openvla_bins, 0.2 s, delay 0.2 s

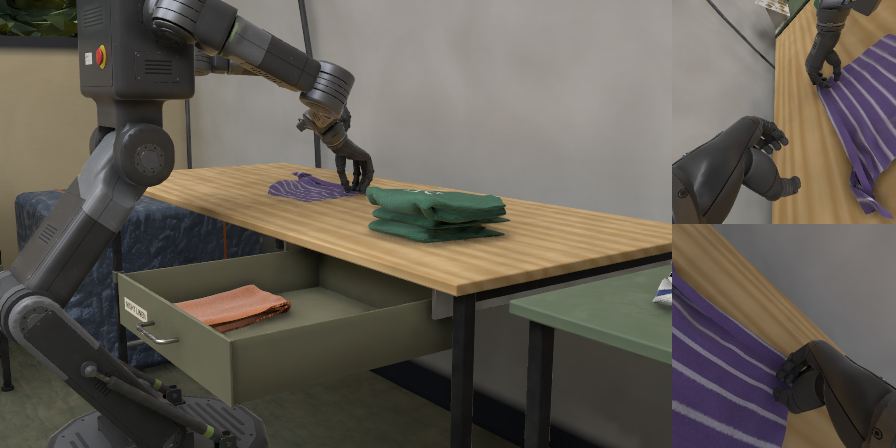R 41 -98 2021, 5 98 21, 76 -17 63, 11, tips 15 34 124, 21 60 126, 4 60 125, -13 61 122, -27 63 109. L -17 -268 2234, 14 95 29, -80 -6 60, 50, tips 15 -14 124, 21 -79 125, 4 -79 125, -13 -79 122, -28 -82 109. Base. Camera 1062, 0 -98 -18

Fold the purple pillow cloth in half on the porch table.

128 129 128 128 128 128 31 128 128 128 128 128 128 128 128 128 128 128 128 128 128 128 128 128 128 128 128 128 134 128 128 128 128 128 128 128 128 128 128 128 128 128 128 128 128 128 128
